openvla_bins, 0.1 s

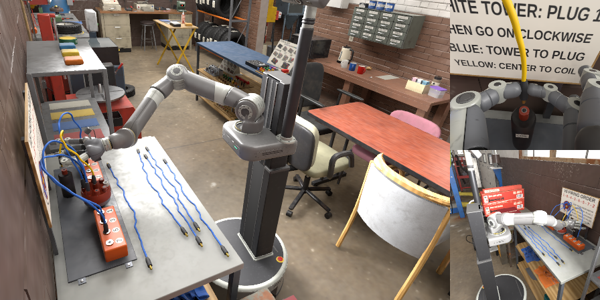R -677 37 1263, -85 33 -41, -52 -46 72, 8, tips 0 -18 157, 30 99 175, 0 13 159, -30 99 175. Base. Camera 904, 7 -86 -50

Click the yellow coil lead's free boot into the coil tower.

129 129 131 125 130 126 0 128 128 128 128 128 128 128 128 128 128 128 128 128 128 128
